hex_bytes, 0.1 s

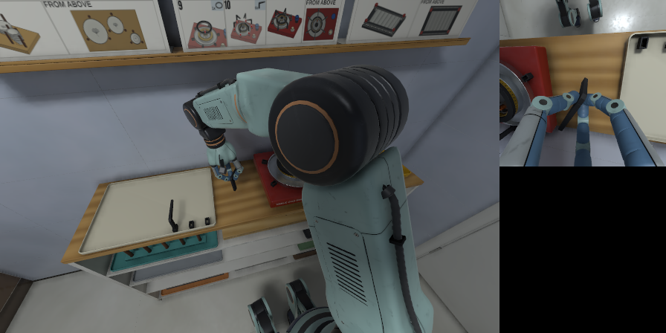R -66 456 407, 22 98 -2, -93 21 31, 3, tips 0 -14 146, 5 4 146, -6 4 145. Base. Head -23 45. Camera 584, 0 71 71, 100 0 0

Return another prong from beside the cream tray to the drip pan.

7577548248507E18DCFAE800800800800800800800800800800800800800800
